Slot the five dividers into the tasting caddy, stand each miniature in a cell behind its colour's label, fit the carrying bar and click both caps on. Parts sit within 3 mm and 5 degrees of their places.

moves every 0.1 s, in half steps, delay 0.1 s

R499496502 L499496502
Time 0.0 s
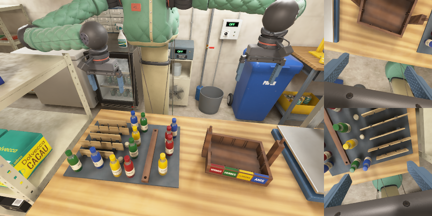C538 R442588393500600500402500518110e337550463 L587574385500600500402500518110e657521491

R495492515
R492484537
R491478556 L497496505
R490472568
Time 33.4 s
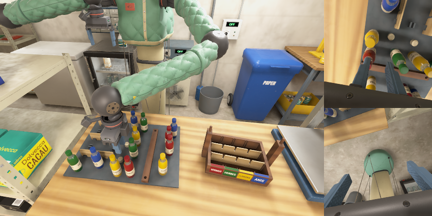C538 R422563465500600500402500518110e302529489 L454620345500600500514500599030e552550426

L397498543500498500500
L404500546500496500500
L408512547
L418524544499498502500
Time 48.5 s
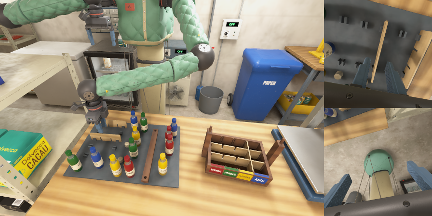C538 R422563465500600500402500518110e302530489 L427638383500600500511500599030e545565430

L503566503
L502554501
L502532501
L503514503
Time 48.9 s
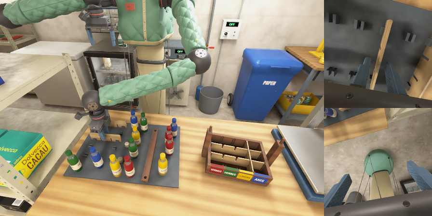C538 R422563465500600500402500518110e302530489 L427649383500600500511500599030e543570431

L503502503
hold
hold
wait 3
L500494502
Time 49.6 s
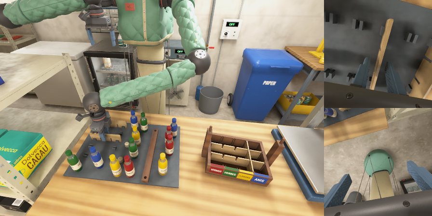C538 R422563465500600500402500518110e302529489 L427651383500600500511500599030e543571432

hold
L502496501
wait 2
L502498501500500500470
hold
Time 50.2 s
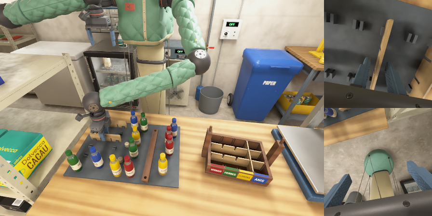C538 R422563465500600500402500518110e302529489 L427651383500600500511500599030e542571432

hold
hold
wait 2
L502486501
L502466501
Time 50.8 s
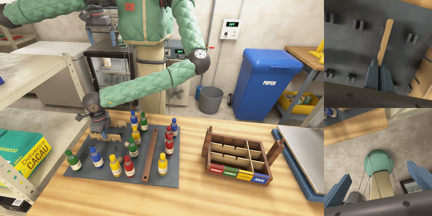C538 R422563465500600500402500518110e302529489 L427651383500600500511500599003e542571432

L504438501e499472488
L513410501500498500500e508460484
L526396498500494500500e519458485
L542392494502490500500e532458488
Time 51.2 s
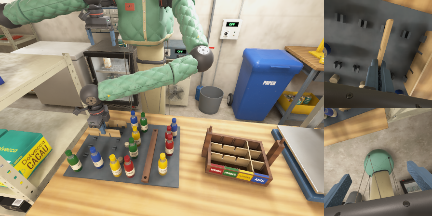C538 R422563465500600500402500518110e302529489 L429636383500600499510501600003e548562429

L559402490502484500500e544462494
L575416488500480500500e556468501
L591436484500476500500e564478509
L603454482502474500500e572482516
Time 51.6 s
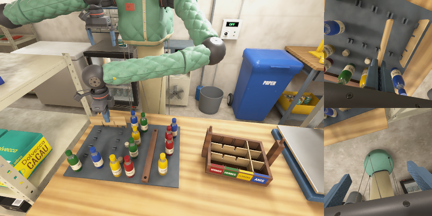C538 R422563465500600500402500518110e302529489 L442617380500600499497501600003e562555430

L609472482502472500500e571488520
L612476479500470500500e572490524
L611480482500470500500e570490526
L609480482500470500500e566490527
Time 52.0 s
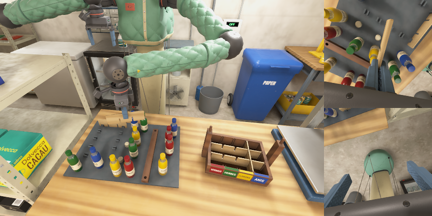C538 R422563465500600500402500518110e302530489 L466611376500600500475500597003e581551436

L608480480500470500500e560490529
L608480480500472500500e558488529
L610478480500472500500e556486530
L610480480500470498500e552484529
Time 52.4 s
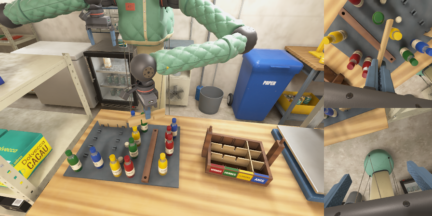C538 R423563465500600500402500518110e302530489 L490607371499600500455500589003e597548444

L610480480500470498500
L610478480500470500500
L611478482500470500500
L607480483500470500500
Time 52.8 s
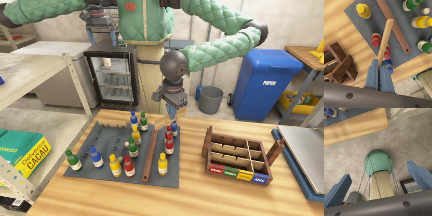C538 R423563465500600500402500518110e302529489 L514603366500600500436500577003e610544453

L608480480500470500500
L606482481500472498500e530484524
L608486480500470498500e528484522
L610494480500470500500e526490525
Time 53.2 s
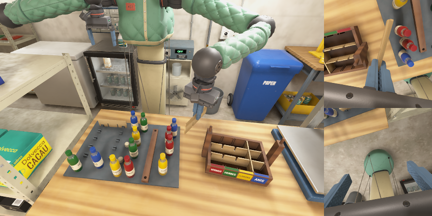C538 R423563465500600500402500518110e302530489 L535600362500600500422500563003e618541459

L603516484500472500500e517502519
L595542484500474498500e510510514
L587564485500476498500
L575574486500478500500
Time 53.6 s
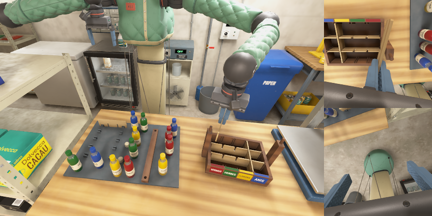C538 R423563465500600500402500518110e301530489 L558604358500600500410500545003e625539466

L571576487498480500500
L565574489498482499500
L554558493498486499500
L534538498500490500500
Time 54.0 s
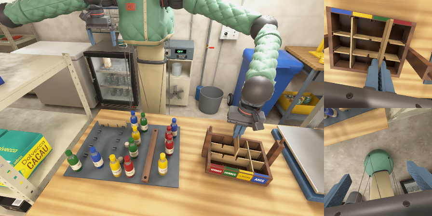C538 R423563465500600500402500518110e301530489 L576623354500600500404500529003e626545470

L518516500500494500500
L504504501
hold
hold
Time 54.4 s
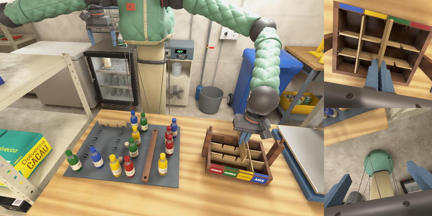C538 R423563465500600500402500518110e301530489 L580628354500600500403500525003e626546470

hold
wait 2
L497494503
L495494503
hold
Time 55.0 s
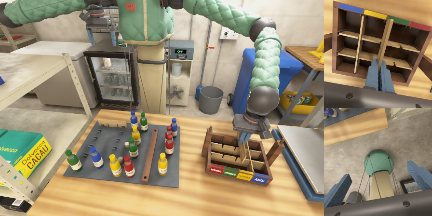C538 R423563465500600500402500518110e301530489 L580627354500600500403500526003e626546470

hold
hold
L499518504506500499500
L499536504512500497500e463518464
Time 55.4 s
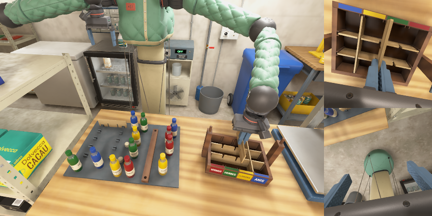C538 R423562465500600500402500518110e301530489 L579629354500600502403500526003e625546469

L499538502509500496500
L500524500
L499520502
L499516502496500501500
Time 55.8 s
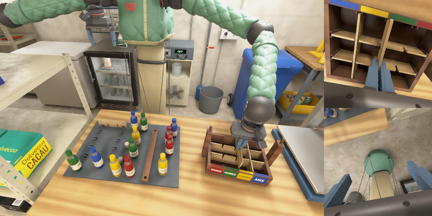C538 R423563465500600500402500518110e301530489 L579636354502600506403500525003e623548466

L499516502492500502500
L499522504488500503500
L499530504490500502500
L499536504
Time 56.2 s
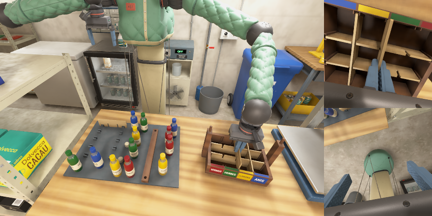C538 R423562465500600500402500518110e301530489 L579642354500600500403500525003e623551469

L499534502
L497530503
L499514502
hold
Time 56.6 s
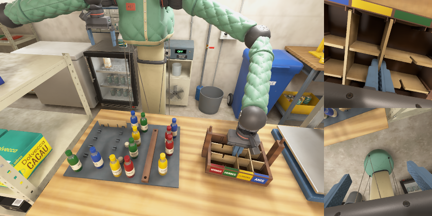C538 R423563465500600500402500518110e301530489 L579649354500600499403500526003e622553468

hold
L499496504
hold
hold
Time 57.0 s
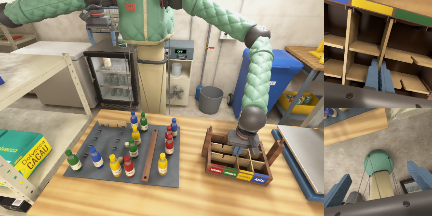C538 R423563465500600500402500518110e301530489 L579649354500600499403500526003e622554468

L499496502500500500527
hold
hold
L499496502
hold
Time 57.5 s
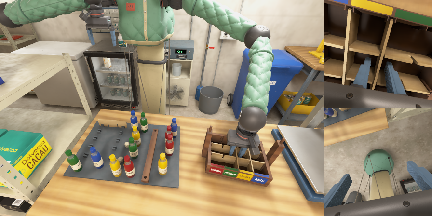C538 R423563465500600500402500518110e301530489 L579649354500600500403500526030e622554468

hold
L499484502
L499466502
L495438503
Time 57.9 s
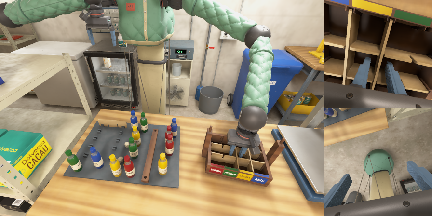C538 R423563465500600500402500518110e301530489 L579646354500600499403500526030e623553469

L489408507500502500500e504472491
L478394511500506500500e506466492
L466392514500510500500e502470489
L451396520500514500500e497478486
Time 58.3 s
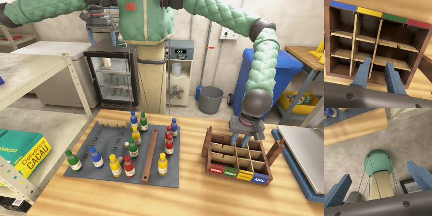C538 R423563465500600500402500518110e301530489 L575626356500600499404500530030e627544470

L442400522500516500500e494478485
L428410527500518500500
L413428533502522500500
L404454537502526500500
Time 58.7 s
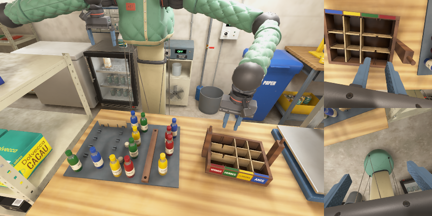C538 R423563465500600500402500518110e301530489 L563609360500600499409501540030e628540470

L398476539500528502500
L393490542500530502500e465512463
L389498543500530500500
L392504540500530500500
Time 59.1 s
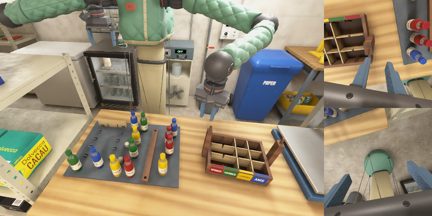C538 R423563465500600500402500518110e301530489 L540605368500600499419500559030e624540466

L395510542500528500500
L393514544500528500500
L391516542500530500500e444526456
L394516540500530500500e442520454
